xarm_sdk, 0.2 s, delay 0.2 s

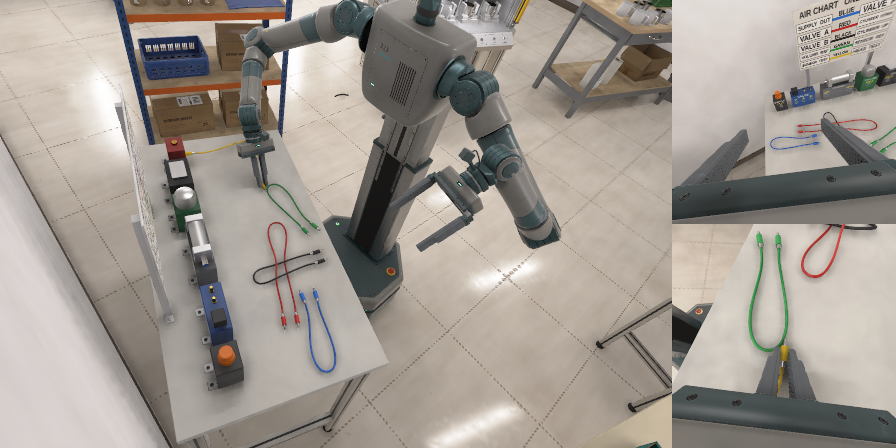R 434 -236 16, 12 46 -88, 97 -24 0, 13. L 494 384 427, 76 -27 -60, -40 -91 -11, 128. Base. Camera 1140 617 1153, -53 -36 -76, -70 69 16
right.set_servo_cartesian([434.0, -236.1, 16.3, -180.0, -28.6, 76.0])
right.set_gripper_position(89)
left.set_servo_cartesian([493.8, 384.4, 426.9, -169.9, -52.7, -32.0])
left.set_gripper_position(850)
base.move(0.0, 0.0, 0.0)

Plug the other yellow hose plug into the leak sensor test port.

right.set_servo_cartesian([435.4, -236.9, 39.5, -180.0, -28.3, 73.7])
right.set_gripper_position(42)
left.set_servo_cartesian([495.3, 384.0, 426.6, -170.0, -52.7, -31.9])
base.move(-0.1, 0.1, 0.0)
